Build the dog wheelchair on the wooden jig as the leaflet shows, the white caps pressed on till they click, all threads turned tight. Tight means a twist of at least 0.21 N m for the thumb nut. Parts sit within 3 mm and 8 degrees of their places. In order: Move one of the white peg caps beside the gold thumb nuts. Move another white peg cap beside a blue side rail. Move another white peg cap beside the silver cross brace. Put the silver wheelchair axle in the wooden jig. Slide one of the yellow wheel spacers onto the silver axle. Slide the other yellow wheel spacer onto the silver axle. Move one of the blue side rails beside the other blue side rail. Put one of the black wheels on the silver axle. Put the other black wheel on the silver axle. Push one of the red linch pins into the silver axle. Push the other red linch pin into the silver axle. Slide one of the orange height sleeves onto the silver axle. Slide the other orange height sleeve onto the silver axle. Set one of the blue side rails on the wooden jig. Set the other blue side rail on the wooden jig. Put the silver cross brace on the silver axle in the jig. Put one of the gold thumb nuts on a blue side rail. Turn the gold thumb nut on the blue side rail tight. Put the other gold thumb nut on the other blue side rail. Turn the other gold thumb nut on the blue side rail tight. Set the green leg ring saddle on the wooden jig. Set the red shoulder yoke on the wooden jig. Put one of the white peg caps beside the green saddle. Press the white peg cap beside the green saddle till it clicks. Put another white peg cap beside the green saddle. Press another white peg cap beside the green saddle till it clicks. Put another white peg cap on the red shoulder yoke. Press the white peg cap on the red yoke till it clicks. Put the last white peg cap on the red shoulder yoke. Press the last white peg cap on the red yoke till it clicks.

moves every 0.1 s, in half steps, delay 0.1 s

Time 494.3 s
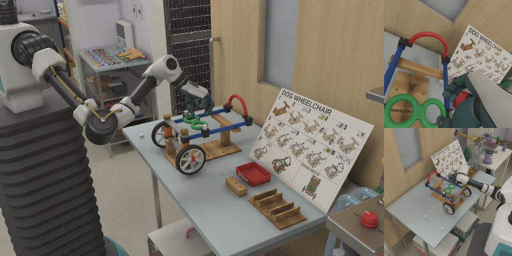C525 R500639572504600503599496509035t515522624i523572625m506572625r490540566l478539559e421627518

R460490607502464495500
R460492607502464495500
R458494608500462496500
R458498608500462496500
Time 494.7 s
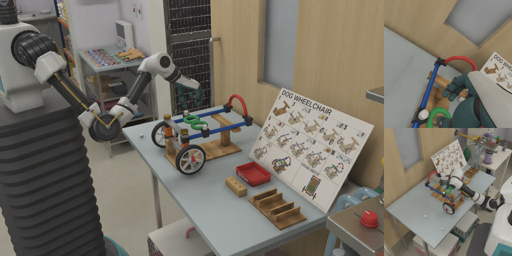C525 R492638594506600505594492534035t515522624i523572625m506572626r490540566l478539559e416638542

R459506606502464495500
R461516605503464496500
R461530600503466496500
R463542595502468495500
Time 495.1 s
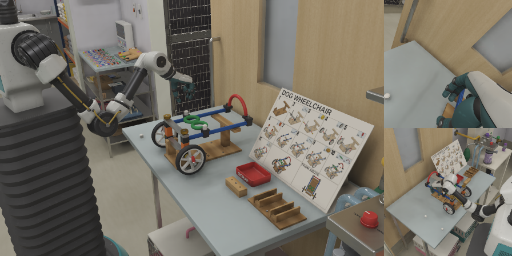C525 R484640618507599508580489559035t515522624i523572625m506572626r490540566l478539559e406642567

R465558585502470495500
R469570579501472497500
R474584566501478497500
R478590552501484497500
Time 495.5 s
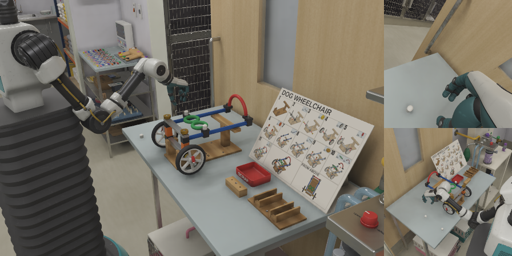C525 R478651633508599510567487573035t515522624i523572625m506572626r490540566l478539559e398643575

R485586534501488497500
R489570519
R494548507
R495530504502498499500
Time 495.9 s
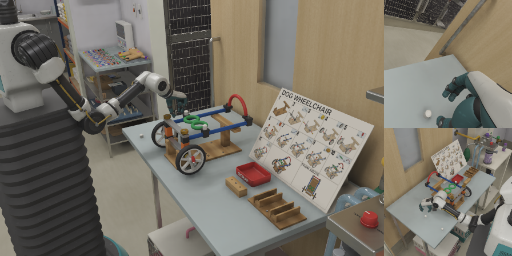C525 R475670641508599511560486579035t515522624i523572625m506572626r490540566l478539559e392645576

R496514502
hold
hold
hold
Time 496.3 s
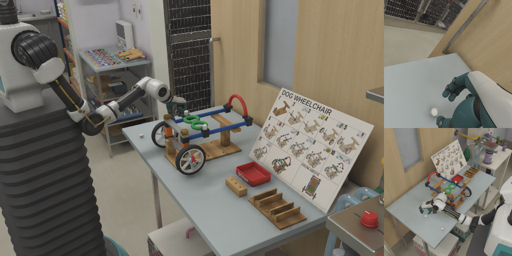C525 R475673642509599512559486579035t515522624i523572625m506572626r490540566l478539559e392645576

hold
hold
R497494499
hold
R497496499
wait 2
R498516501
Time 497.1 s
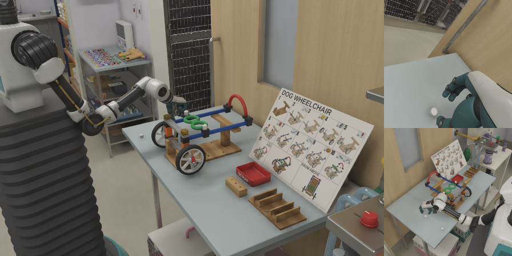C525 R475673641509599512560486579035t515522624i523572625m506572626r490540566l478539559e392645576

R502536504
R502548504498502501500
R502542504
R500534504
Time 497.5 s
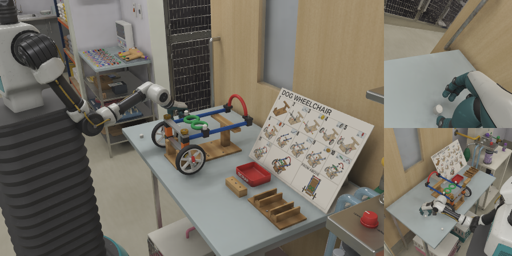C525 R475680642508599511560487579035t515522624i523572625m506572626r490540566l478539559e392645575

R499524503
R499512503
hold
hold
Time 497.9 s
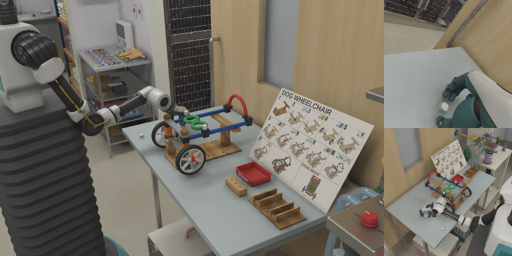C525 R476685642508599511560486579035t515522624i523572625m506572626r490540566l478539559e392645575

Rt500506500i500495500m500495500
hold
Ri500495500m500495500
Rt500505500i500495500m500494500
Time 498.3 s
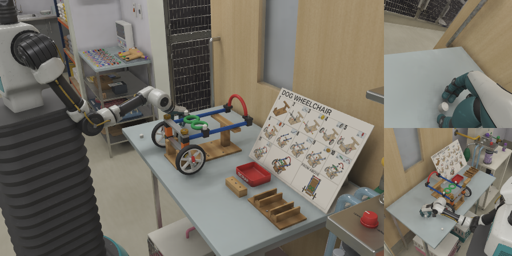C525 R476685642508599511560487579026t515526624i523567625m506567626r490540566l478539559e392645575

Rt500505500i500495500m500495500
Ri500495500m500494500
Rt500504500i500494500m500494500
Rt500505500i500495500m500494500
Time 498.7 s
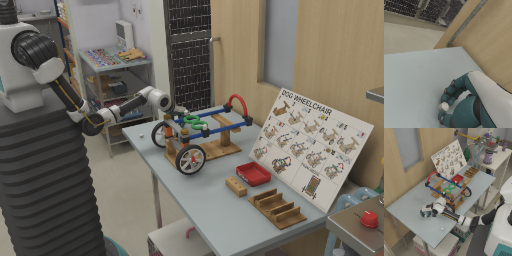C525 R476685642508599511560487579015t515531625i524561626m506561626r490540566l478539559e392645575

Rt500505500i500494500m500494500
Rt500501500m500494500
Rt501506498i500497499m500497498
Rt501511496i499495498m500496497r500500498l501500498
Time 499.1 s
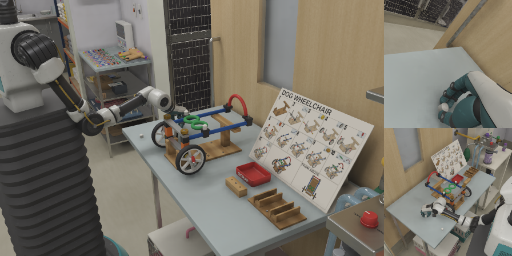C525 R476685642508599511560486579011t515531625i524557626m506557627r490540566l478539559e392645575

R496498500t502517494i498494497m499495496r500500497
R496492500l501501497
R498484501t501515496i498492497m499493497r500500497
R498472501t501514496r500500497l500500498
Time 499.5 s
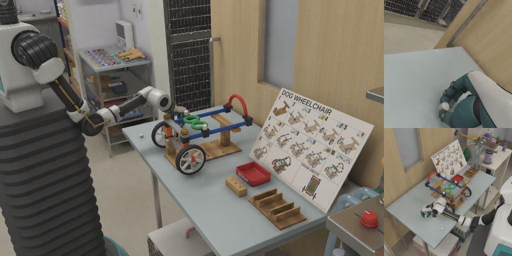C525 R476685642508599511560487579008t515534624i523558626m506557625r490540563l479540557e391646575

R498468501l500500498
R498476501r500500497l500500498
hold
Rr500501497l500501498
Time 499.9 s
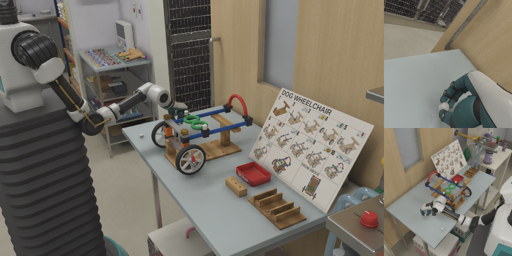C525 R476680642508599511560486579008t515534624i523558626m505557625r491540560l479540554e392645576

hold
hold
R509480491500506496500r499501499l500501498
R525460479499512494500
R544440466499518489500
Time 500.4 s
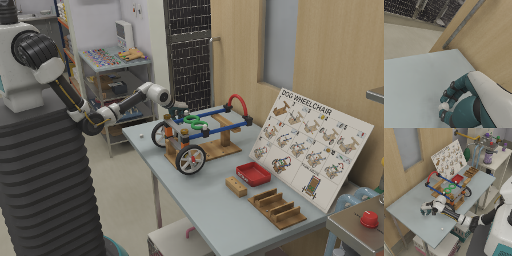C525 R477678641510599511562485577008t515534624i523558626m505557625r490541557l478541552e392645576

R555430456500522487500r500501499
R557428448500524487500
R559428443499522489500
R558430441499520489500
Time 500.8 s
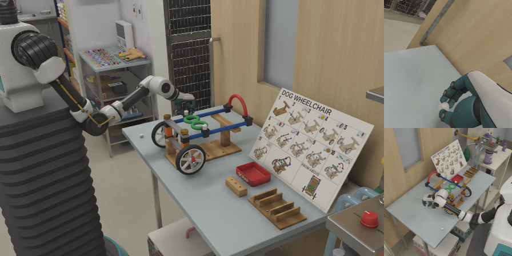C525 R491664631520598508573479566008t515534624i523558626m505557625r490542556l478542551e399644571

R559432439500518491500
R560436434500516491500
R560440431500512491500
R560444431501512493500
